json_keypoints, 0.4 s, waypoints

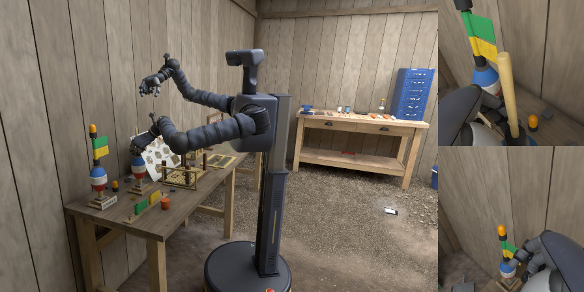R 539 -56 1295, 5 64 -76, 100 -8 0, 33, tips 15 14 124, 15 79 125, 7 44 74, -10 40 66, -21 39 60. L 618 -90 994, 27 -42 -87, -84 -54 0, 25, tips 15 -25 124, 24 -65 126, 6 -64 126, -10 -40 66, -21 -39 59. Base. Camera 376 1264 1428, -14 -95 -29, -99 14 2
{"right": {"points": [533.1, -133.3, 1387.0, 513.0, -54.0, 1295.3, 565.7, -58.5, 1295.1], "thumb": [14.9, 13.6, 124.1], "index": [15.3, 79.2, 125.4], "middle": [6.5, 43.8, 74.2], "ring": [-9.7, 40.1, 66.2], "little": [-21.1, 38.8, 59.7]}, "left": {"points": [585.9, -39.4, 1097.3, 599.5, -102.3, 993.6, 637.0, -78.2, 993.5], "thumb": [15.0, -24.7, 124.5], "index": [23.6, -64.9, 125.6], "middle": [5.9, -63.7, 125.8], "ring": [-9.9, -40.0, 65.6], "little": [-21.5, -38.7, 59.1]}, "base": [0.0, 0.0, 0.000]}

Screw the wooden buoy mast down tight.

{"right": {"points": [533.2, -132.7, 1387.0, 513.0, -53.4, 1295.3, 565.7, -57.9, 1295.1], "thumb": [14.3, 14.2, 124.1], "index": [15.3, 79.4, 125.4], "middle": [6.5, 43.9, 74.0], "ring": [-9.7, 40.1, 65.9], "little": [-20.9, 38.8, 59.7]}, "left": {"points": [608.4, -31.6, 1096.3, 606.7, -92.7, 992.3, 631.1, -88.1, 992.2], "thumb": [17.1, -47.3, 117.9], "index": [22.5, -54.3, 122.0], "middle": [5.9, -54.1, 121.6], "ring": [-9.9, -40.0, 62.6], "little": [-20.5, -38.8, 56.1]}}
